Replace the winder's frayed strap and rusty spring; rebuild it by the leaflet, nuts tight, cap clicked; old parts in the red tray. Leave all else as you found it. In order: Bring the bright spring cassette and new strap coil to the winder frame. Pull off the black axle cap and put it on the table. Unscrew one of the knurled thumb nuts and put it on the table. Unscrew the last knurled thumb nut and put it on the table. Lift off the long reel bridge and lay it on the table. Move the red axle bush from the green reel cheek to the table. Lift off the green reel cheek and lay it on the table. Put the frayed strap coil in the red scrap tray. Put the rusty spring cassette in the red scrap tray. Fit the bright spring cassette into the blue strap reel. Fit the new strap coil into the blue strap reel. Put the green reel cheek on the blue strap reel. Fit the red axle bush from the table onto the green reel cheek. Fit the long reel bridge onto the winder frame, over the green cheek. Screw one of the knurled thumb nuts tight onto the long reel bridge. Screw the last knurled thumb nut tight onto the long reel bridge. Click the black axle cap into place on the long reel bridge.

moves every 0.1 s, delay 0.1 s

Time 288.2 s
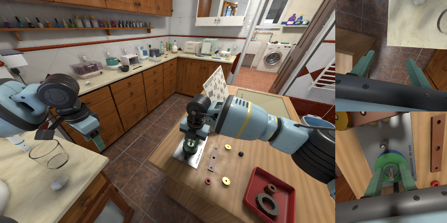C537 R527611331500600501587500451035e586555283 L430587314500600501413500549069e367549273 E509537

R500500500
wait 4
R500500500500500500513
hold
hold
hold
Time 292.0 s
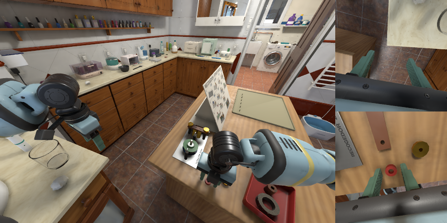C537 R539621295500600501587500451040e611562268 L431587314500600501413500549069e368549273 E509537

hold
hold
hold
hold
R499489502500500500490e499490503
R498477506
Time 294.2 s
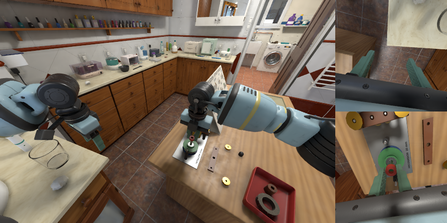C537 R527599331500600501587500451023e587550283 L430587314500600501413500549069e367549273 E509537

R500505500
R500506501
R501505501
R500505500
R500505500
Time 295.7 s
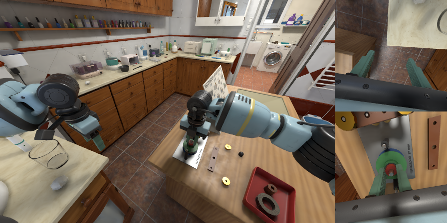C537 R527607331500600501587500451023e587554283 L430587314500600501413500549069e367549273 E509537

R500505500
R500505500
R500505500
R500505500
R500500500
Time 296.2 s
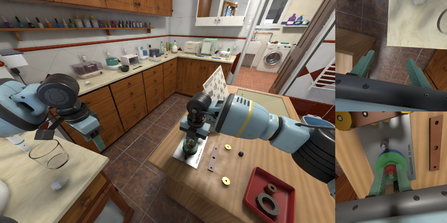C537 R527609331500600501587500451023e587555283 L431587314500600501413500549069e368549273 E509537

hold
hold
hold
hold
R500500500500500500513
hold
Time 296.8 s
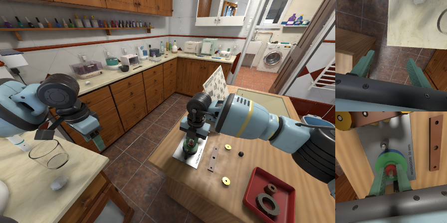C537 R527609331500600501587500451023e587555283 L430587314500600501413500549069e367549273 E509537

hold
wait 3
R500499500
R500491500
R500482500
R502476499
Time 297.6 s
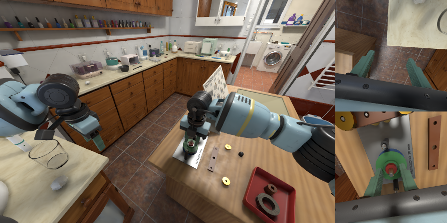C537 R527606331500600501587500451036e587554283 L430587314500600501413500549069e367549273 E509537

R505475498500500500504
R513483495
R522495491
R531506487
R537514484
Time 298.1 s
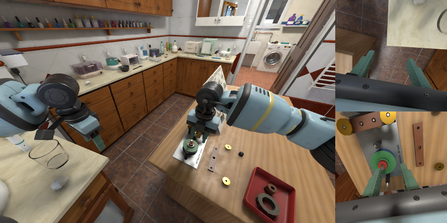C537 R535598328500600501587500451040e593549281 L431587314500600501413500549069e368549273 E509537

R537521485
R532526486
R524524489
R516517493
R508509497
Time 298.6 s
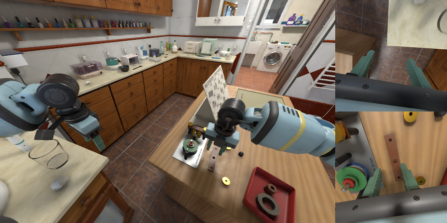C537 R551610320500600501587500451040e609555271 L430587314500600501413500549069e367549273 E509537

hold
hold
hold
R501511499
R501522499
R501524499
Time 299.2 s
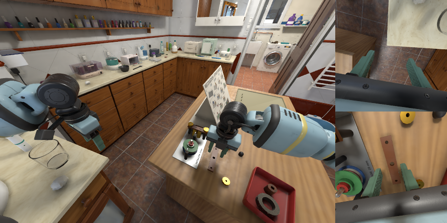C537 R553613320500600501587500451040e610557269 L431587314500600501413500549069e368549273 E509537

R500519500
R500510500
R500503500
hold
R500500500500500500478
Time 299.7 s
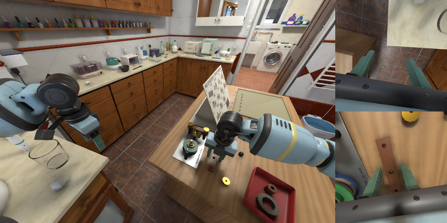C537 R553621319500600501587500451040e610561269 L431587314500600501413500549069e368549273 E509537

hold
hold
hold
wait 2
R499488500500500500490
R499475500
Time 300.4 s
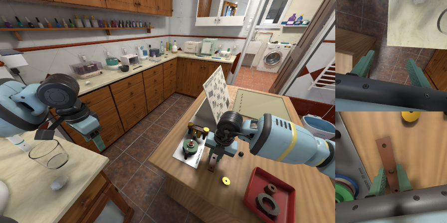C537 R553621319500600501587500451024e610561269 L430587314500600501413500549069e367549273 E509537

R496462502
R491455504
R482460508e486477513
R472471511
R462480515
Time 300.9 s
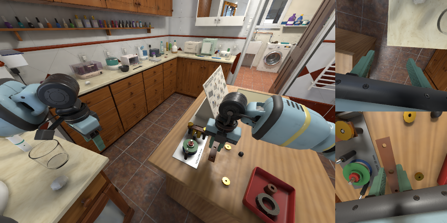C537 R549602321500600501587500451024e607552272 L430587314500600501413500549069e367549273 E509537

R457487518
R462494517
R471499513
R484507507
R494513503
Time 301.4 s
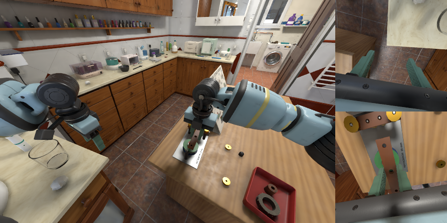C537 R528596330500600500587500451023e587548283 L431587313500600501413500549069e368549273 E509537

R498510501
hold
hold
hold
R501500500
R501502500
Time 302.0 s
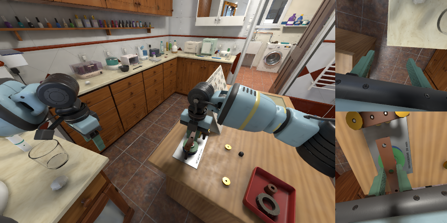C537 R527600331500600501587500451023e587550283 L430587313500600501413500549069e368549273 E509537

R502504500
R501505500
R500505500
R500505500
R500505500
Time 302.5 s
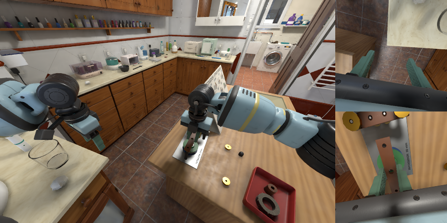C537 R527602331500600501587500451023e587551283 L430587313500600501413500549069e367549273 E509537

R500505500
R500506500
R501506500
R500505500
R500505500
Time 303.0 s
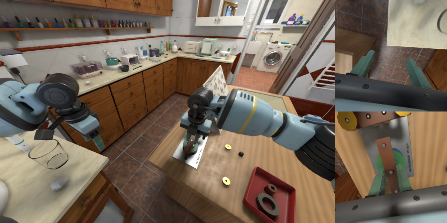C537 R528605331500600501587500451023e587553283 L430587313500600501413500549069e368549273 E509537

R500505500
R500505500
R500505500
hold
R500500500
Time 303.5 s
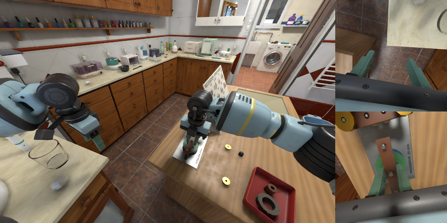C537 R527607331500600501587500451023e587554283 L430586314500600501413500549069e368549273 E509537

hold
hold
hold
hold
R500500500500500500513
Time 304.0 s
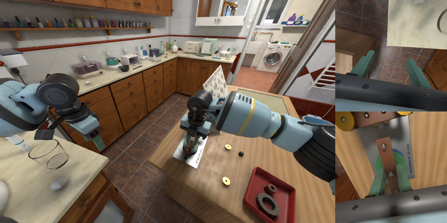C537 R527607331500600501587500451023e587553283 L430587313500600501413500549069e367549273 E509537

hold
hold
hold
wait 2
R500497500
R500489500
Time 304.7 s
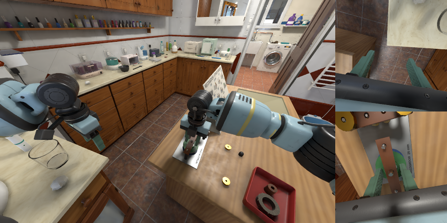C537 R527607331500600501587500451036e587553283 L430587313500600501413500549069e368549273 E509537

R501481499
R503478496
R508482490500500500507
R516492481
R523502473
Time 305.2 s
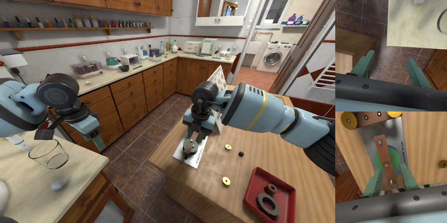C537 R530597327500600501587500451043e590549282 L431587313500600501413500549069e368549273 E509537

R527509467
R529512464
R529515464
R528518464
R528519465
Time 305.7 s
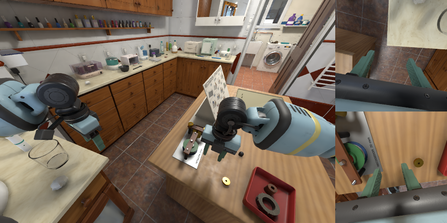C537 R545603309500600501587501451043e609553271 L430587313500600501413500549069e367549273 E509537

R527518468
R521514474
R513509483
R506504492
hold
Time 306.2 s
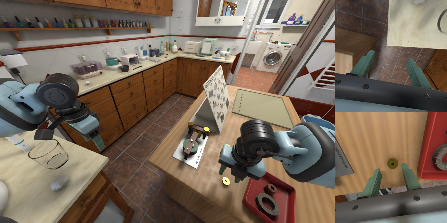C537 R556611295500600501587500451043e622557258 L430586314500600501413500549069e367549273 E509537

R500500500
hold
R500503500
R500513500499500500500
R500521500
R500522500
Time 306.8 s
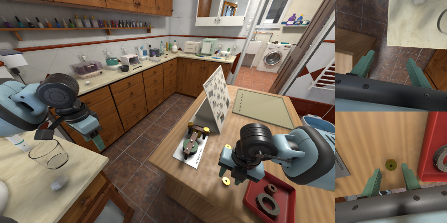C537 R556616295500600500587500451043e622559257 L430587313500600501413500549069e368549273 E509537

R500518500e500505499
R500510500500500501500
hold
hold
R500500500500500500477
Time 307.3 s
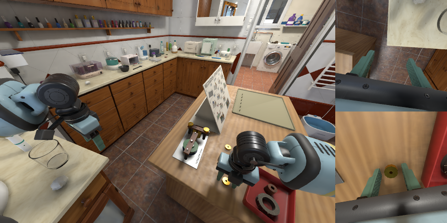C537 R556621294499600500587500451043e622561256 L430587314500600501413500549069e367549273 E509537

hold
hold
hold
hold
hold
R498489502
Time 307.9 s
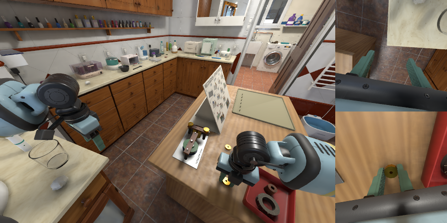C537 R556621294499600500587500451027e622561256 L430587314500600501413500549069e367549273 E509537

R494478504500497500490
R485475510500484500500
R476477516500470500500
R470478520500464500500
R467478523500462500500
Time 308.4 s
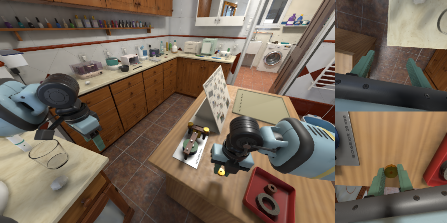C537 R548610300500600499598500480026e617557263 L430587314500600501413500549069e367549273 E509537

R465477524501460500500
R464478524501460500500e465484526
R465480523501460500500
R466482523501461500500
R471487520500467500500
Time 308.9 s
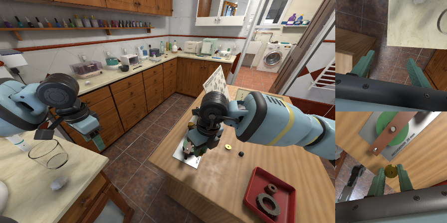C537 R527597314500600500581500559026e595548280 L430586313500600501413500549069e368549273 E509537

R479495514500475500500
R488505508501486501500
R495512504
R499510502500499500500
hold
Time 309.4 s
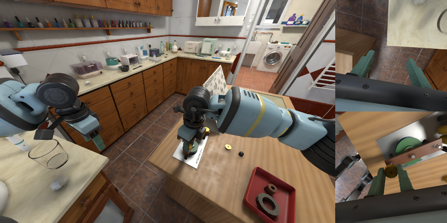C537 R521599319500600500564500577026e588549283 L430586313500600501413500549069e367549273 E509537

hold
hold
R500500499
R499502499
R499504500
R499505500
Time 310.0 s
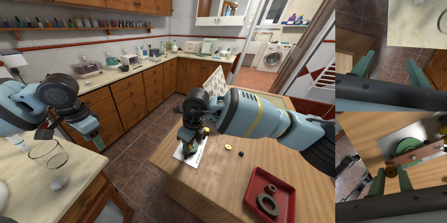C537 R521600319500600500564500577026e587550283 L430586313500600501413500549069e367549273 E509537

R499505500
R500504500
R500504500
R500505500
R500505500
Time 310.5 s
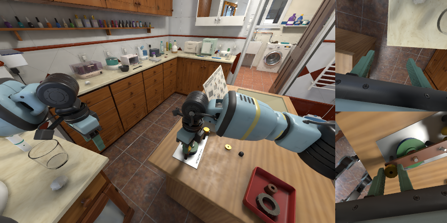C537 R520603319500600500564500577026e587551283 L430586313500600501413500549069e367549273 E509537

R500504500
R500504500
hold
R500500500
hold
hold
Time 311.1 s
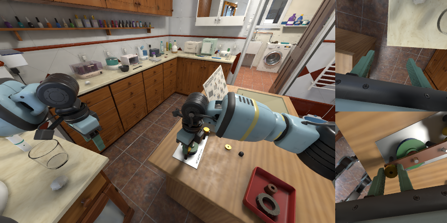C537 R521603319500600500564500577026e587552283 L430586313500600501413500549069e367549273 E509537

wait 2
R500500500500519500500
R500500500500540500500
R500500500500551500500
R500500500500555500500
R500500500500557500500
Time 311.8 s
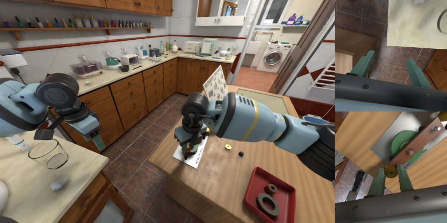C537 R521604319500600500593500537026e587552282 L430586313500600501413500549069e367549273 E509537

R500500500499558500500
R500501500499558500500
R500501500500558500500
R500500500500557500500
R500500500500556500500
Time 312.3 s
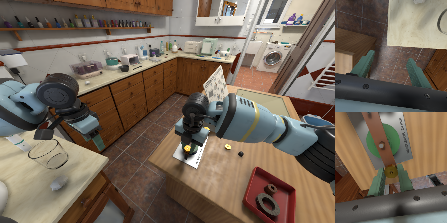C537 R521604319499600500575500434026e588554282 L430586313500600501413500549069e367549273 E509537

R500500500500556500500
R500500500499556500500
R500500500499555500500
R500501500499555500500
R500501500499556500500
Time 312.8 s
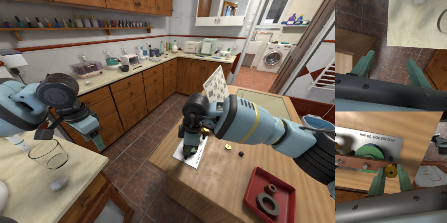C537 R521604319499600501478501402026e587556282 L430586313500600501413500549069e367549273 E509537

R500501500499557500500e500500500
R500501500499558500500
R500500500499559500500
R500500500499559500500
R500500500500558500500
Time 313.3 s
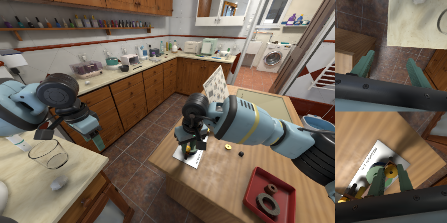C537 R521604319500600501403500475026e587557282 L430586313500600501413500549069e368549273 E509537

R500501500500558500500
R500501500499558500500
R500500500499558500500
R500500500499558500500
R500500500499558499500
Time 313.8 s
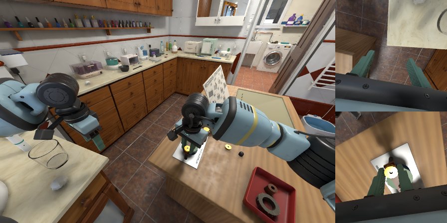C537 R521604319500600501435500576026e586561282 L430586313500600501413500549069e368549273 E509537

R500500500499558499500
R500500500499541500500
R500500500499517500500
hold
hold
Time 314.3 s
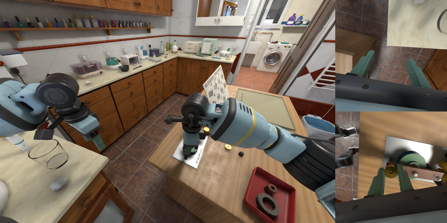C537 R521604319501600500511500599026e585563282 L430586313500600501413500549069e367549273 E509537

R500501500500480500510
R500501500500460500500e502492501
R500500500500450500500e503483502
R501499500500445500500
R501500500500442500500
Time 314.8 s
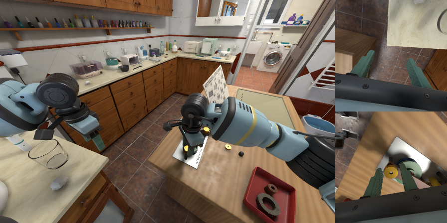C537 R521604319501600500462500592036e586559282 L430586313500600501413500549069e367549273 E509537

R500501500500441500500
R499499500500442500500
R500499500500444500500
R500500500500444501500
R500501500500444501500
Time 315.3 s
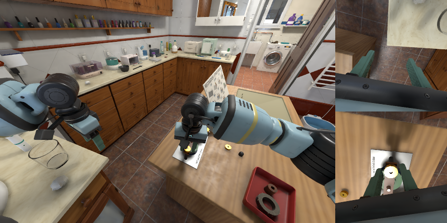C537 R521604319501600501400501508036e587557282 L430587313500600501413500549069e368549273 E509537

R500500500501445500500
R500500500501445500500
R500500500500444500500e502493500
R500500500500444500500
R500499500500445500500
